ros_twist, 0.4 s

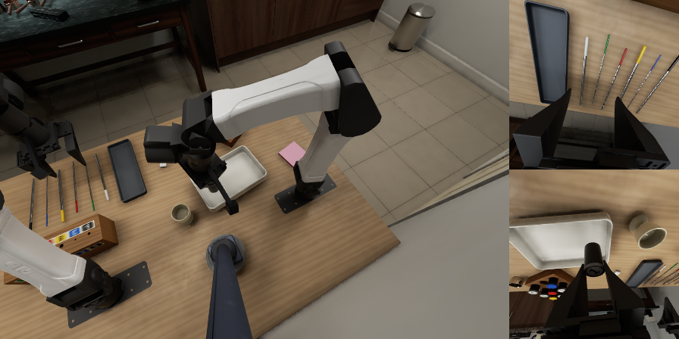R 174 -44 111, 34 9 -94, -27 96 -1, 31. L 397 293 110, 5 -1 -100, 0 100 -1, 75. Camera -102 -31 627, 43 -23 -87, -47 -88 0

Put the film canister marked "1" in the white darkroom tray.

right_twist: {linear: {x: 0.013, y: 0.033, z: -0.083}, angular: {x: 0.08, y: -0.04, z: 0.00}}
right_gripper: {position: 0.029}
left_twist: {linear: {x: 0.000, y: 0.000, z: 0.000}, angular: {x: 0.00, y: 0.00, z: 0.00}}
left_gripper: {position: 0.075}
